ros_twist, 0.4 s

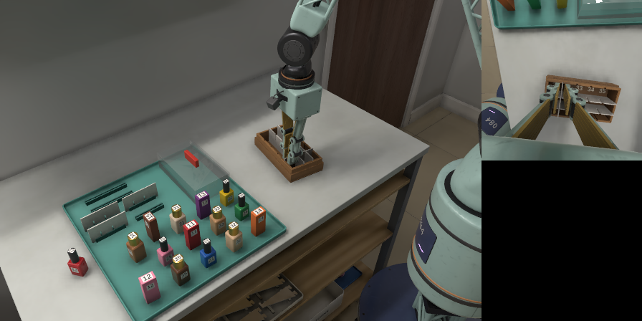R 522 -115 59, 0 0 -100, 58 -82 0, 12. Base. Camera 528 831 827, 11 -76 -64, -99 -13 -2

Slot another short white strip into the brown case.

twist: {linear: {x: 0.014, y: 0.005, z: 0.076}, angular: {x: 0.00, y: 0.00, z: -0.11}}
gripper: {position: 0.012}
cmd_vel: {linear: {x: 0.000, y: 0.000}, angular: {z: 0.000}}
